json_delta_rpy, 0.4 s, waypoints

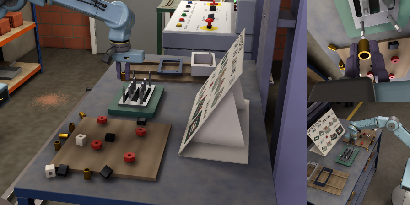R 702 39 129, 0 0 -100, 100 -1 0, 16. Base. Camera 1021 -1163 615, -16 89 -43, 98 17 0

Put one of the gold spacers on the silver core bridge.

{"arm": {"position": {"x": 9.3, "y": 34.7, "z": -21.4}, "rotation": {"roll": 0.1, "pitch": -0.1, "yaw": 0.0}, "grip": 0.00}, "base": {"forward": 0.0, "left": 0.1, "turn_left": 0.0}}
